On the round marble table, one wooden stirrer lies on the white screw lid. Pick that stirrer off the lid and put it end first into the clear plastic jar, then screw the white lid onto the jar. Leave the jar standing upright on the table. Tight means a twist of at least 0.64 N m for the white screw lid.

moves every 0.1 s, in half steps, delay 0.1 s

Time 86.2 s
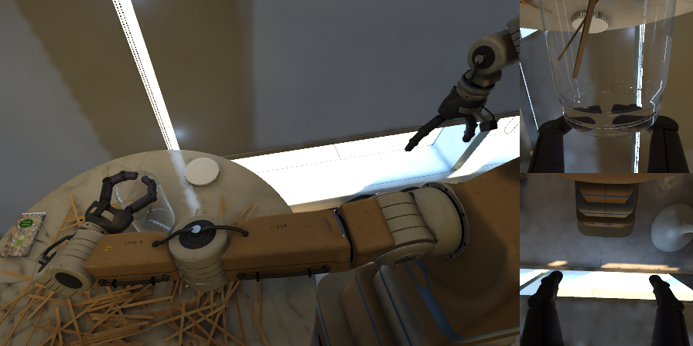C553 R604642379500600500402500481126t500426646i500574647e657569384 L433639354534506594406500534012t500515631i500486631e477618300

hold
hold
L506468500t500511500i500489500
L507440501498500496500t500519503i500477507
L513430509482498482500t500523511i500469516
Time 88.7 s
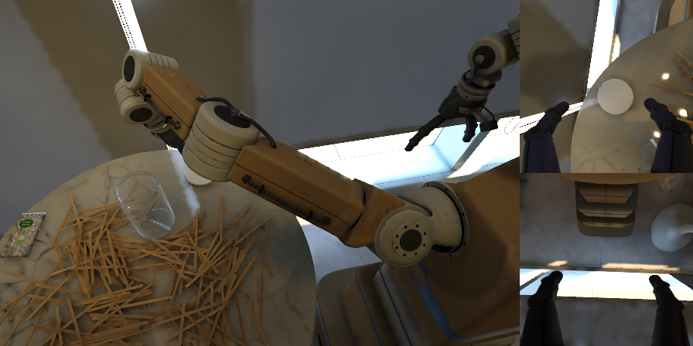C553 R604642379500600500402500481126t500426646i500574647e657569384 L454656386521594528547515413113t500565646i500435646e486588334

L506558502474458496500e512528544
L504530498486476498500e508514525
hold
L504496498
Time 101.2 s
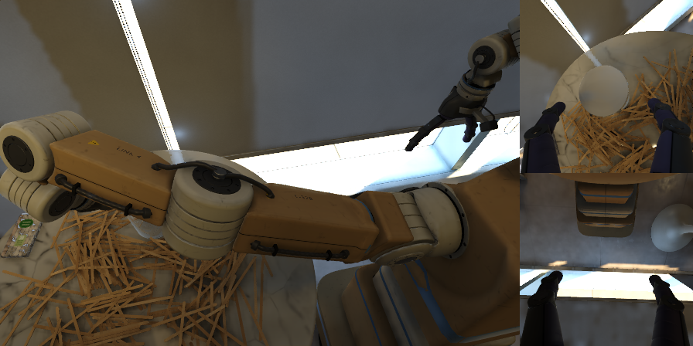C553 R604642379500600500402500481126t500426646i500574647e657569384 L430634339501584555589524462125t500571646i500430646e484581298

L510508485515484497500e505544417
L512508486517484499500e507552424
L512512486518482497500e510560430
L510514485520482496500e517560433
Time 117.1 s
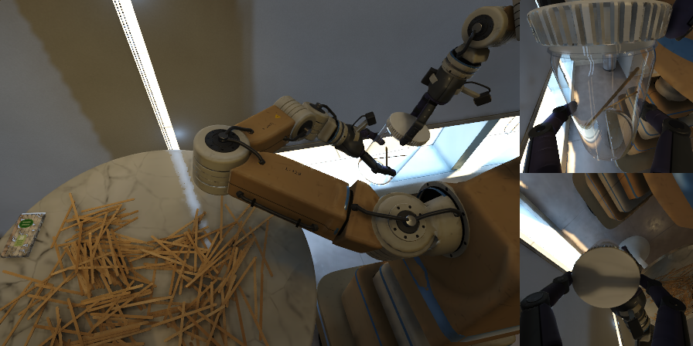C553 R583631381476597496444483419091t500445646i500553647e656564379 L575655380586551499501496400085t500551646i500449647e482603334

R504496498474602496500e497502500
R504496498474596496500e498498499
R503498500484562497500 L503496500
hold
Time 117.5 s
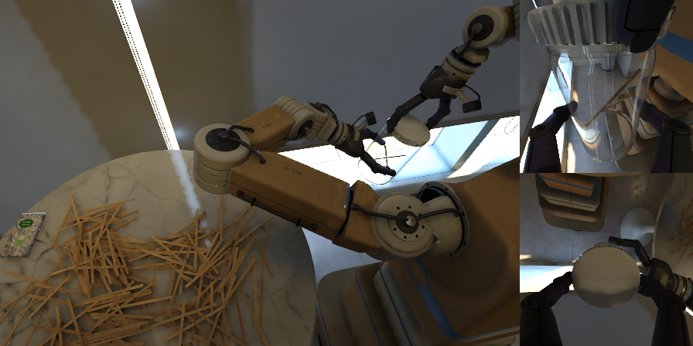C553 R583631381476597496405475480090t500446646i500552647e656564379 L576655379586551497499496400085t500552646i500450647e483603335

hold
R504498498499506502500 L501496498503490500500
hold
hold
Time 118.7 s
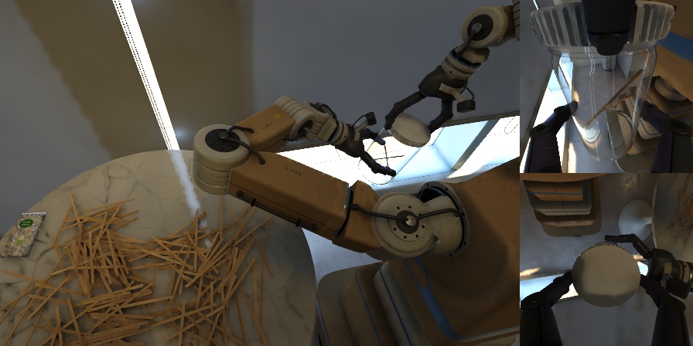C553 R583630380476597496403476492090t500446646i500552647e655565379 L576655379586551499500497400085t500552646i500451647e482603334

R503498500494516500500 L503498500502490501500
R501498498494524500500e500498497
hold
R503496497497512500500
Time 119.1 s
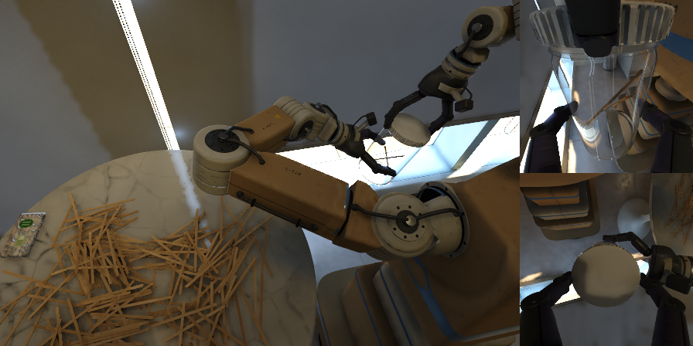C553 R583631380475597496403475500090t500446646i500552647e656564379 L576655379586551499501497400085t500552646i500451647e482603334

hold
R503498500
Rt500521500i500467497
Rt500507500i500489500
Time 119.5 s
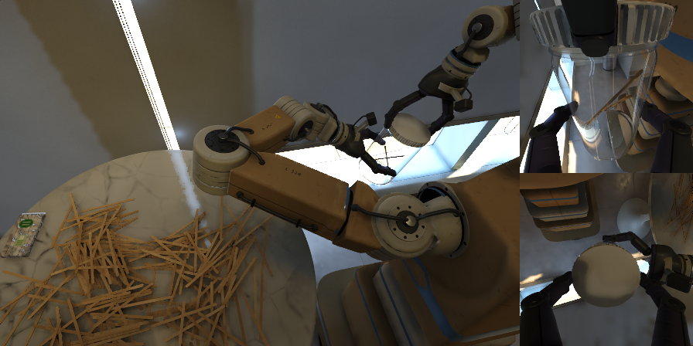C553 R583631380475597495403475500090t500446646i500552647e656564379 L576655379586551499501497400085t500552646i500451647e482603334

Rt500499500i500501500
Rt500497500i500503500 L501496498
Rt500495500i500505500
Rt500490500i500510500 L503496497500498500500
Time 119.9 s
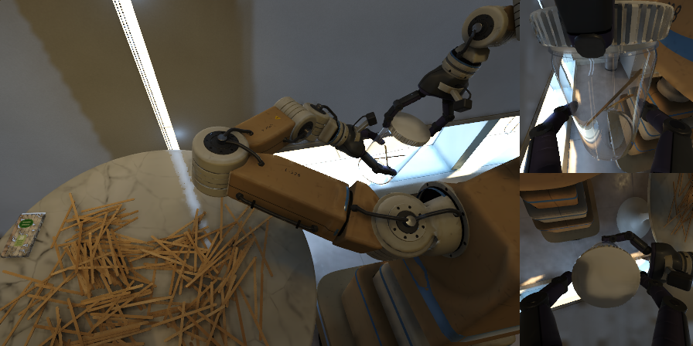C553 R583630381475597496403475503097t500442646i500556647e656564379 L576655380586551502504497400085t500552646i500451647e482603333

Rt500493500i500508500
Rt500497500i500504500 L501498498500502500500
Rt500501500 Li500540492
L503498497500502500500
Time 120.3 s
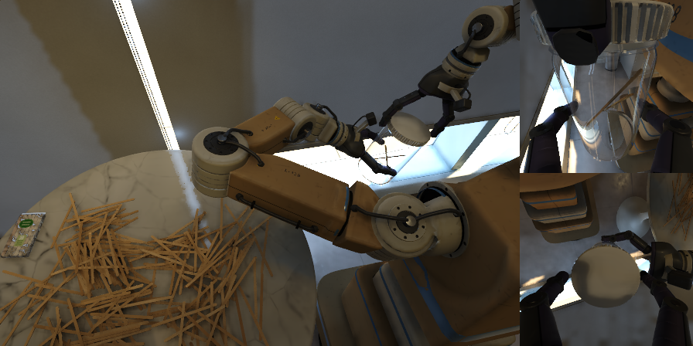C553 R583630381475597496403475504110t500436646i500563647e656564379 L576655380586551501503497400085t500552646i500451647e482603333

hold
L503496500500502500500
hold
hold
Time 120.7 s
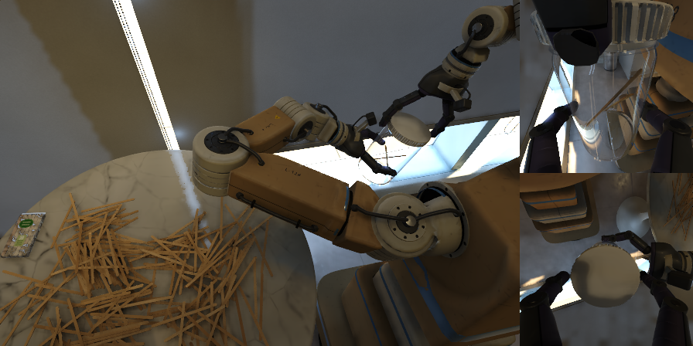C553 R583630381475597496403475504110t500436646i500563647e656564379 L576655380586551500502497400085t500552646i500451647e482603334

hold
L497516497
L487536497500498500500
L458540506503490500500e490516475
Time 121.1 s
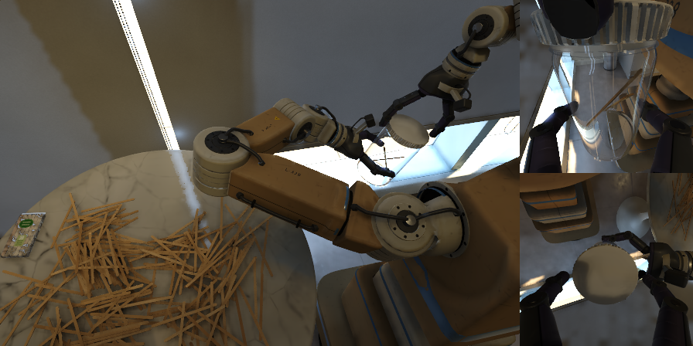C553 R583630381475597496403475504110t500436646i500563647e656564379 L574659380586551500502497400085t500552646i500451647e482605333

L430534514506480500500e480514449
L410516516507472498500
L400502515507468498500
L399492511507468498500
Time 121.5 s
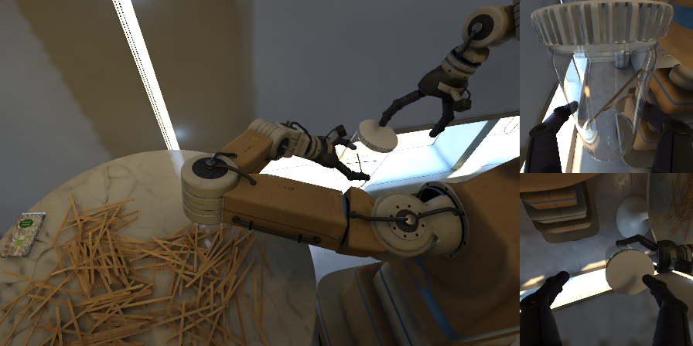C553 R582630380475597496403475504110t500436646i500563647e656564379 L558664383586549516518501402085t500552646i500451647e478608323

L400486507507468498500
L399484501507468498500
L397484494507470498500
L398484490507470498500
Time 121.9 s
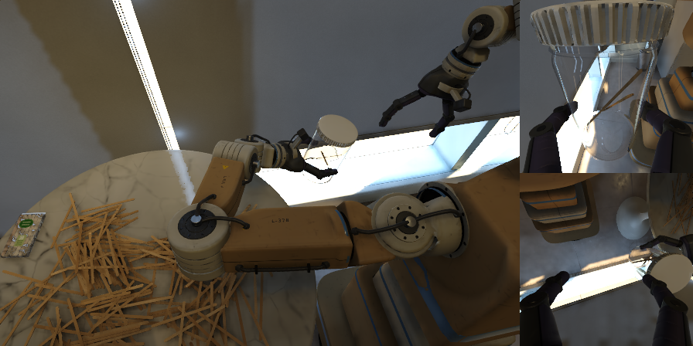C553 R583630380475597496403475504110t500436646i500563647e656564379 L535662385580546539542505409085t500552646i500451647e477613302

L400484485505468497500
L401484481505470497500e517528441
L400484478505470497500
L403484475505470497500
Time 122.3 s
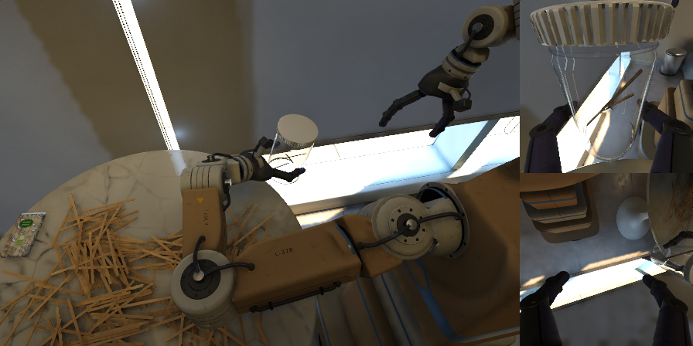C553 R583630380475597496403475504110t500436646i500563647e656564379 L512659382569541559562508422085t500552646i500451647e480619286

L403486472504468498500
L403486469505468497500
L402488467505468497500
L402488464505468497500
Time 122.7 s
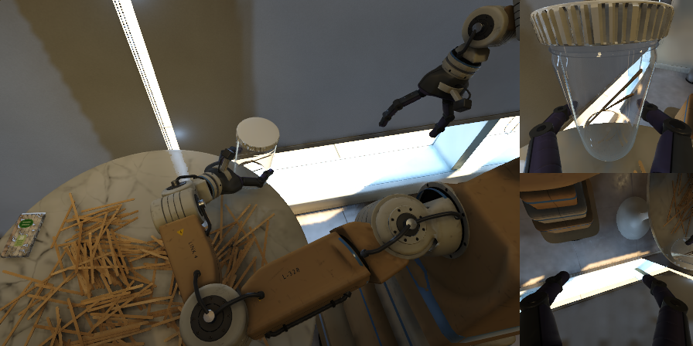C553 R583630380475597496403475504110t500436646i500563647e656564380 L489656376554537575579508439085t500552646i500451647e484622276

L406490462505468497500
L407492461504466498500
L409492459503464497500e517516480
L410494455504462495500
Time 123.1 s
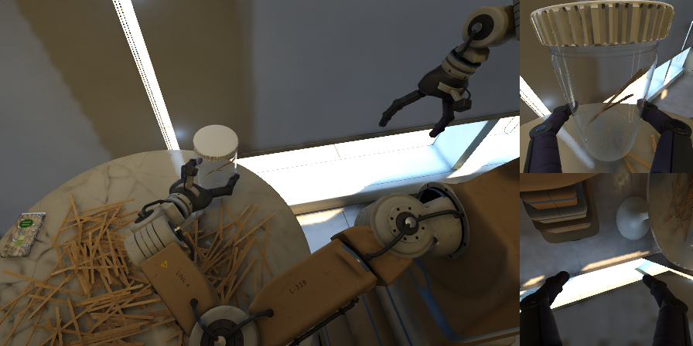C553 R583630381475597496403475504110t500436646i500563647e656564380 L465655367531533589593508464085t500552646i500451647e489624268

L410496452504462495500
L409500449504460495500
L412504449504456495500
L421510451504452495500
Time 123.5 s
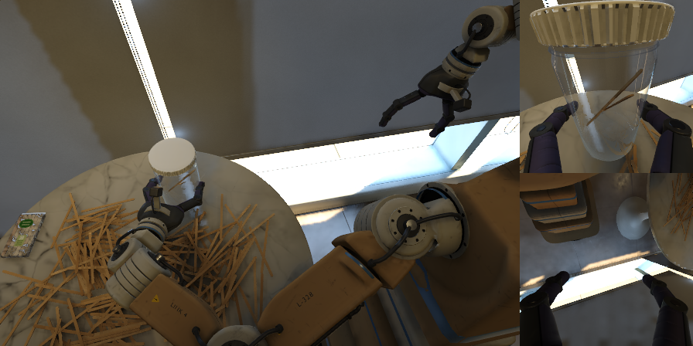C553 R583630381475597496403475504110t500436646i500563647e656564380 L446655358508530595599505490085t500552646i500451647e492627264

L431516452504452495500
L446530459504458495500
L465540470503468497500
L483540483501480498500
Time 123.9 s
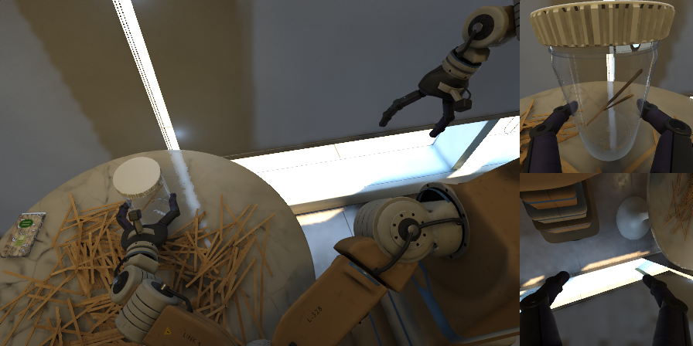C553 R583630380475597496403475504110t500436646i500563647e656564380 L431661349479527594598501522085t500552646i500451647e498635260

L497532495
L503522500
L503512500
L501502498
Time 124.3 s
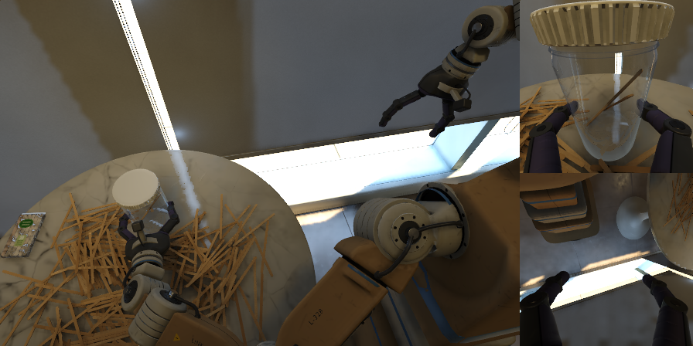C553 R583630381475597496403475504110t500436646i500563647e656564380 L429668348473527593596500527085t500552646i500451647e501640260

L501500498
hold
hold
hold
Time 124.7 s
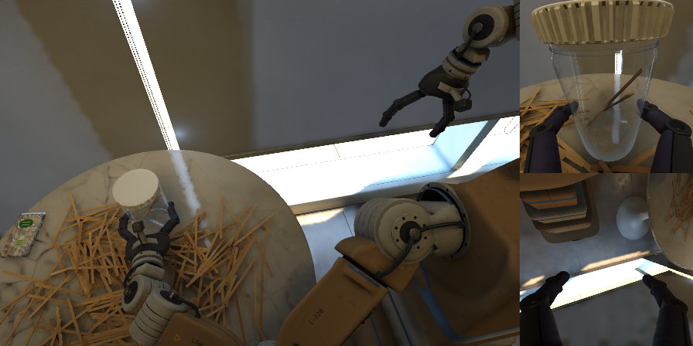C553 R583631380475597496403475504110t500436646i500563647e656564380 L429668348473527593596500527085t500553646i500451647e501640260

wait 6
Lt500484500i500522498
Lt500499500i500502500
Lt500502500i500498500
Lt500503500i500497500
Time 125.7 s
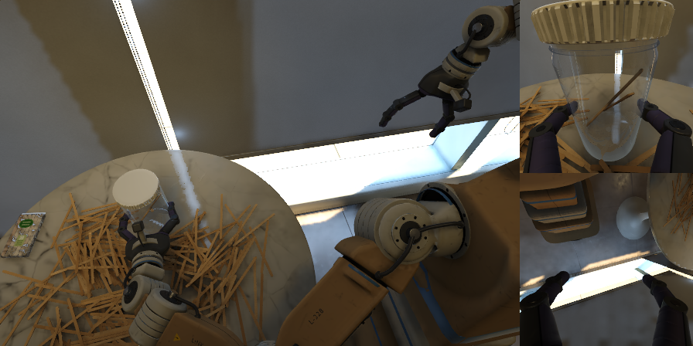C553 R583631380475597496403475504110t500436646i500563647e656564379 L429668348473527593596500528089t500555646i500449647e501640260

Lt500508500i500492500
Lt500511500i500485500
Li500489500
Lt500503500i500495499
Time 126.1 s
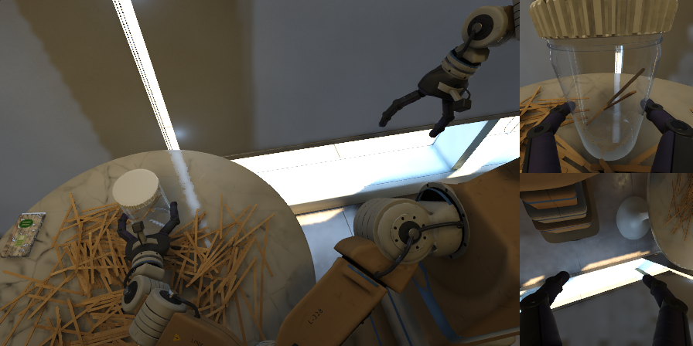C553 R583630381475597496403475504110t500436646i500563647e656564380 L429669348473527592596500528111t500565646i500438647e501640260

Lt500498500
hold
hold
hold
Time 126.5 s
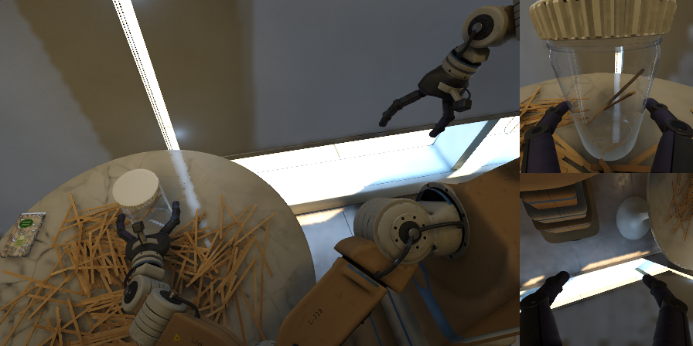C553 R583630381475597496403475504110t500436646i500563647e656564380 L429669348473527592596500528112t500565646i500436647e501640260

hold
hold
hold
hold
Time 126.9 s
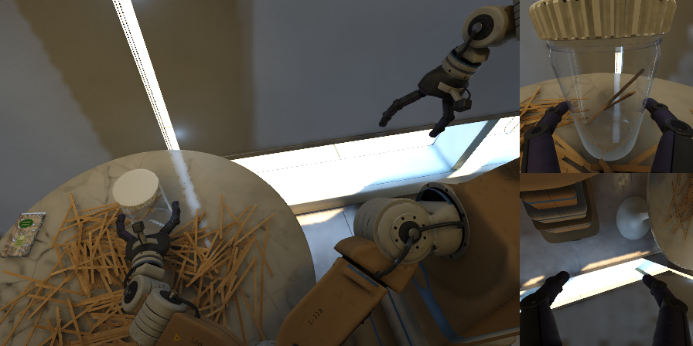C553 R583630381475597496403475504110t500436646i500563647e656564380 L429669348473527592596500527112t500564646i500436646e501640260

L504494498
hold
hold
hold
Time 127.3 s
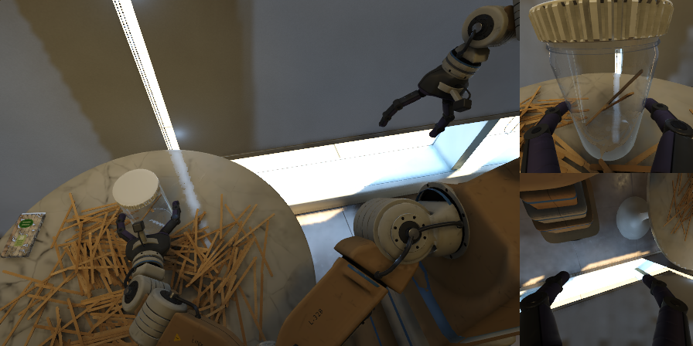C553 R583630381475597496403475504110t500436646i500563647e656564380 L430669348473527592596500527112t500564646i500436646e501640260

L509480474t500510500i500490500
L516464451
L520454443
L517450446
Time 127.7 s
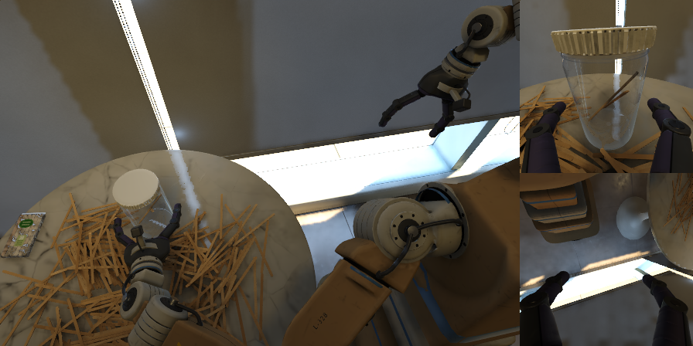C553 R583630380475597496403475504110t500436646i500563647e656564380 L431665342473527592596500528126t500573646i500428646e504638256

L516448451
L515450455
L511466472
L505486491
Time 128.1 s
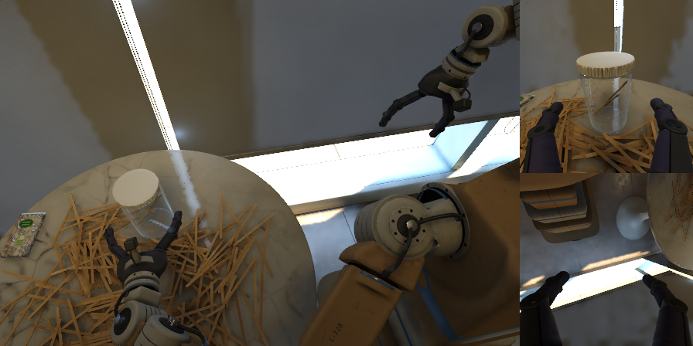C553 R583630380475597496403475504110t500436646i500563647e656564380 L434654330473528592596500528126t500575646i500426646e509632249

hold
hold
hold
hold
